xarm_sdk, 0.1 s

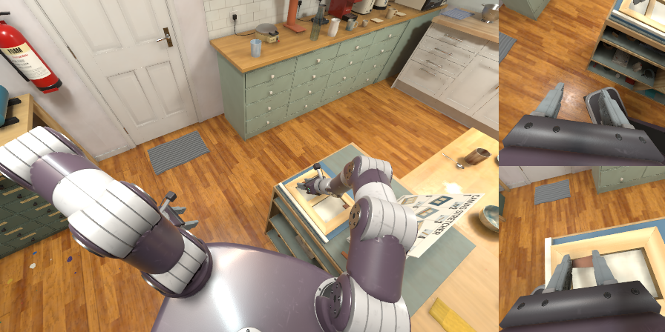R 575 -126 74, 46 45 -77, 70 -71 0, 39. L 235 307 212, 50 -28 -82, -50 -87 -1, 66. Base. Camera 14 18 925, 57 14 -81, 23 -97 0
right.set_servo_cartesian([574.9, -126.5, 74.0, 179.8, -40.1, 44.8])
right.set_gripper_position(352)
left.set_servo_cartesian([234.6, 306.6, 212.2, -179.6, -35.0, -30.1])
left.set_gripper_position(593)
base.move(0.0, 0.0, 0.0)

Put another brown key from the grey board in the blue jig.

right.set_servo_cartesian([579.8, -125.1, 72.9, 179.6, -40.2, 44.7])
right.set_gripper_position(0)
left.set_servo_cartesian([234.5, 306.4, 212.3, -179.6, -35.0, -30.1])
